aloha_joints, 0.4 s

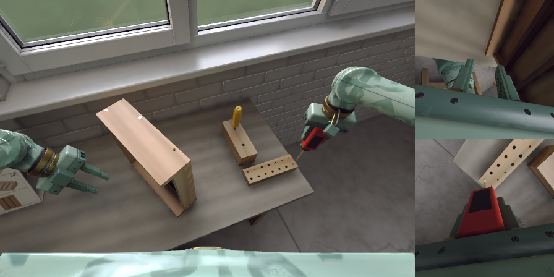R joints 64 56 -76 94 103 -98 83, 457 -334 207, -1 0 -100, 26 96 0, 42. L joints 9 74 -33 110 120 -70 73, 317 308 188, -3 -57 -82, 65 -64 42, 38. Torso joints 437. Base. Head 0 55. Camera 109 0 703, 57 0 -82, 0 -100 0
[0.158, 1.295, -0.574, 1.923, 2.102, -1.226, 1.281, 0.35, 1.122, 0.978, -1.326, 1.647, 1.803, -1.704, 1.443, 0.38, 0.437, 0.000, 0.000, 0.000, 0.000, 0.960]

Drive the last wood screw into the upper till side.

[0.157, 1.296, -0.573, 1.923, 2.103, -1.225, 1.279, 0.35, 1.095, 0.970, -1.329, 1.641, 1.758, -1.667, 1.434, 0.29, 0.437, 0.000, 0.000, 0.000, -0.002, 0.960]
